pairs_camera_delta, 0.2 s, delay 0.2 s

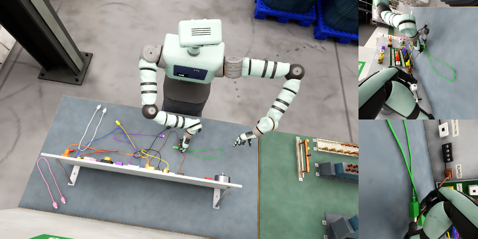R 2 175 1310, -55 26 79, -7 93 -35, 19, tips 14 17 90, 14 62 92, 5 36 62. L 370 152 1165, -4 77 63, 100 -1 7, 60, tips 13 11 103, 13 -87 105, 6 -36 62. Base. Camera 1290, 6 -35 -93

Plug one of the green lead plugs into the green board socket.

R: position x=-7 y=-12 z=-29 rotation rx=-0.1 ry=+0.0 rz=-0.1 grip=+1 thumb thumb_x=+0 thumb_y=+0 thumb_z=+0 index index_x=+0 index_y=+0 index_z=-1 middle middle_x=+0 middle_y=+0 middle_z=+0 | L: position x=+0 y=+0 z=+0 grip=-1 thumb thumb_x=+0 thumb_y=+0 thumb_z=+0 index index_x=+0 index_y=-3 index_z=-1 middle middle_x=+0 middle_y=-1 middle_z=-1 | base forward=+0 left=+0 turn_left=+0.0
